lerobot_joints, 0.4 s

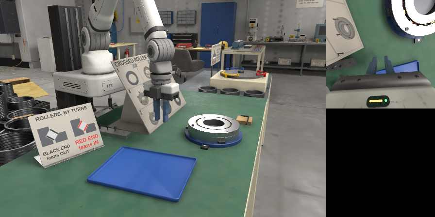R joints 19 41 107 0 32 -111, 549 -171 90, 0 0 -100, 100 2 0, 22. Torso joints 603. Base. Camera 1012 -834 389, -54 78 -31, 83 56 -1
{"j1.pos": 19.3, "j2.pos": 41.2, "j3.pos": 107.3, "j4.pos": 0.4, "j5.pos": 31.5, "j6.pos": -110.9, "grip.pos": 20, "t1.pos": 603.0, "forward.pos": 0.0, "left.pos": 0.0, "turn_left.pos": 0.0}

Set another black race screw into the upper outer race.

{"j1.pos": 29.7, "j2.pos": 37.4, "j3.pos": 116.6, "j4.pos": 7.2, "j5.pos": 29.1, "j6.pos": -136.3, "grip.pos": 20, "t1.pos": 603.0, "forward.pos": 0.0, "left.pos": 0.0, "turn_left.pos": 0.0}
